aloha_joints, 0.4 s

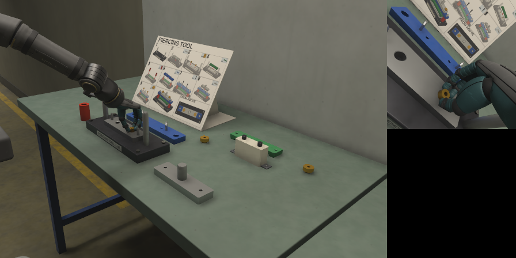R joints 76 39 41 97 13 24 -61, 483 -288 60, 6 0 -100, 100 2 6, 11, tips 12 28 104, 21 53 105, 5 49 105. Torso joints 544. Base. Camera -25 -1185 500, 59 70 -40, 77 -64 2
[1.331, 0.679, 0.710, 1.690, 0.230, 0.419, -1.060, 0.14, 0.012, 0.028, 0.104, 0.021, 0.053, 0.105, 0.005, 0.049, 0.105, 0.544, 0.000, 0.000, 0.000]

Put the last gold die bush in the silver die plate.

[1.331, 0.657, 0.711, 1.682, 0.233, 0.443, -1.048, 0.32, 0.012, 0.020, 0.104, 0.020, 0.058, 0.105, 0.005, 0.058, 0.105, 0.544, 0.000, 0.000, 0.000]
